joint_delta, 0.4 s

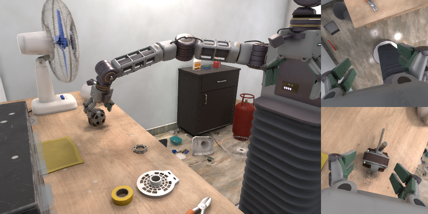R joints 102 41 -123 49 -94 73 86, 746 -584 84, 11 -45 -89, -97 -25 0, 98. L joints 120 47 -90 114 -62 101 -110, 437 135 322, 0 0 -100, 0 -100 0, 112. Torso joints 335. Camera 1003 439 490, -48 -80 -36, -86 51 0

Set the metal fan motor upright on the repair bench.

R463488502460500472489501
